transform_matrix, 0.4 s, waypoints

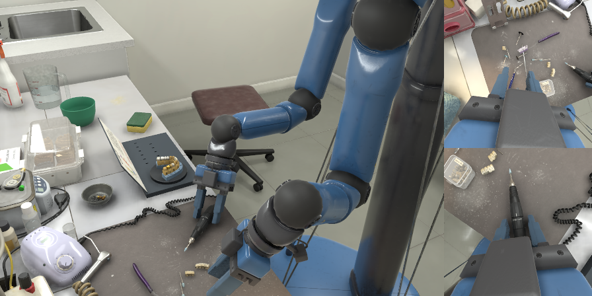R 420 217 22, 18 54 -82, 95 -31 0, 42. L 367 502 120, 57 3 -82, 6 -100 0, 40. Base. Camera 316 995 716, 7 -84 -53, -100 -8 -1
right matrix: 0.255 0.950 0.178 0.420 0.783 -0.311 0.538 0.217 0.567 0.002 -0.824 0.022; gripper: 0.042
left matrix: 0.818 0.057 0.572 0.367 0.047 -0.998 0.033 0.502 0.573 0.000 -0.820 0.120; gripper: 0.040
base: 0.000 0.000 0.000

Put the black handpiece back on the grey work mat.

right matrix: 0.255 0.951 0.178 0.418 0.782 -0.311 0.540 0.211 0.568 0.002 -0.823 0.050
